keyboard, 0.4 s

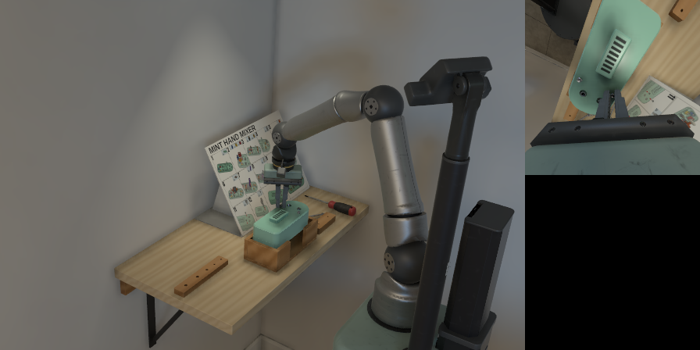R 94 948 1723, 0 100 0, -100 0 2, 8. Base. Camera 1080, 2 44 90, 100 -4 0

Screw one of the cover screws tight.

> s1 e48 x8
